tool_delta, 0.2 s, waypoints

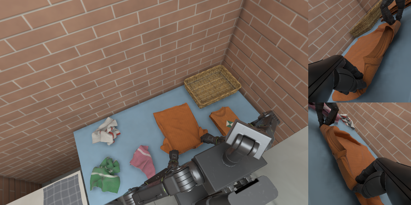R 270 1304 445, -23 96 15, -80 -27 53, 0, tips 12 34 104, 18 43 106, 4 42 105, -11 39 103, -24 40 92. L 64 1303 349, 3 96 27, -12 27 -95, 0, tips 13 -36 105, 18 -46 107, 4 -37 103, -11 -39 102, -24 -40 92. Base. Camera 1328, -6 85 52, 100 7 0

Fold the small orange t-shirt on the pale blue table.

R500498499499500498515t501485500i499517500m500516500r499519500l500523500 L501502500501500502514t500518500i500486500m499477502r500479501l500477500 B500500500
